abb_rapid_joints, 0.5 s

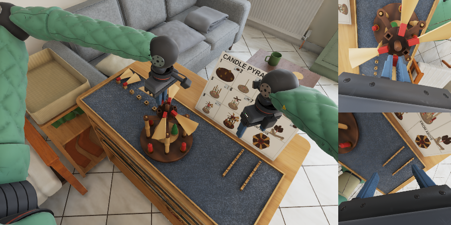R joints 127 39 -115 108 -64 82 4, 717 -143 988, 0 0 -100, 84 -55 0, 80. L joints 125 47 -105 121 115 -91 157, 611 166 1009, 0 6 -100, -100 6 1, 11. Torso joints 452. Camera 245 -160 1566, 48 38 -79, 63 -77 2
T_ROB_R: MoveAbsJ [126.9,39.3,-114.9,107.8,-63.9,81.9,3.8], vmax, fine, tool0;
T_ROB_R: g_MoveTo 79.9;
T_ROB_L: MoveAbsJ [125.5,46.7,-105.3,120.5,114.7,-91.0,156.9], vmax, fine, tool0;
T_ROB_L: g_MoveTo 10.7;
Set_torso [452.0];

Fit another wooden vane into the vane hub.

T_ROB_L: MoveAbsJ [124.2,48.2,-105.0,121.4,114.0,-88.9,156.4], vmax, fine, tool0;
T_ROB_L: g_MoveTo 0.0;
